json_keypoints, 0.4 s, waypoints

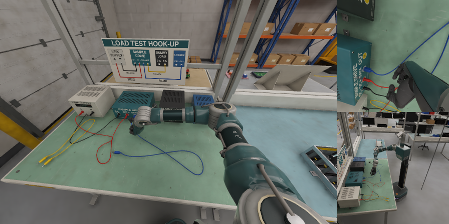R 644 -25 95, 79 53 -30, -23 -20 -95, 7, tips 18 31 106, 18 63 108, 6 44 75, -10 40 66, -21 39 60. Base. Head -25 42. Camera 130 -39 606, 67 -31 -67, -42 -91 0
{"arm": {"points": [549.1, -88.7, 131.2, 647.1, -21.9, 107.9, 640.9, -27.3, 82.2], "thumb": [17.7, 31.5, 106.4], "index": [18.1, 62.9, 107.8], "middle": [6.0, 43.9, 74.5], "ring": [-9.9, 40.3, 66.0], "little": [-21.3, 39.3, 59.9]}, "base": [0.0, 0.0, 0.000], "head": [-0.434, 0.732]}

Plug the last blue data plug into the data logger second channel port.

{"arm": {"points": [554.3, -70.6, 161.4, 624.8, 4.6, 98.5, 619.4, -12.8, 77.7], "thumb": [17.7, 30.7, 106.4], "index": [18.1, 63.0, 107.7], "middle": [6.0, 44.0, 74.6], "ring": [-9.9, 40.4, 66.1], "little": [-21.1, 39.6, 60.1]}, "base": [0.1, 0.0, 0.000], "head": [-0.433, 0.732]}
